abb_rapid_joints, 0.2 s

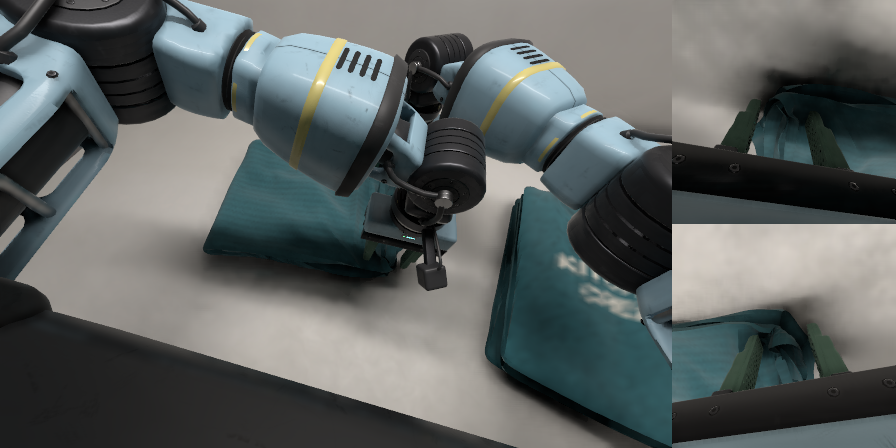R joints 116 -3 -85 41 -92 82 -142, 652 17 828, 2 16 -99, 10 -98 -16, 50. L joints 133 6 -109 99 -84 80 94, 444 -5 829, 4 15 -99, -6 99 14, 50. Torso joints 341. Base. Head 14 54. Camera 206 18 1232, 56 14 -81, 25 -97 0
T_ROB_R: MoveAbsJ [115.7,-2.6,-84.6,41.2,-92.2,81.9,-142.4], vmax, fine, tool0;
T_ROB_R: g_MoveTo 49.8;
T_ROB_L: MoveAbsJ [132.9,5.8,-108.7,98.9,-83.6,79.6,93.9], vmax, fine, tool0;
T_ROB_L: g_MoveTo 49.9;
Set_torso [341.4];
Set_base [0.0,0.0,0.0];
Set_head [14.4,54.4];

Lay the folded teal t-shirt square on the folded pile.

T_ROB_R: MoveAbsJ [115.0,-3.1,-84.8,40.3,-92.4,81.3,-142.8], vmax, fine, tool0;
T_ROB_L: MoveAbsJ [132.3,5.8,-109.3,99.0,-84.4,79.1,94.1], vmax, fine, tool0;
Set_base [-0.2,-0.1,0.0];
Set_head [14.3,54.4];
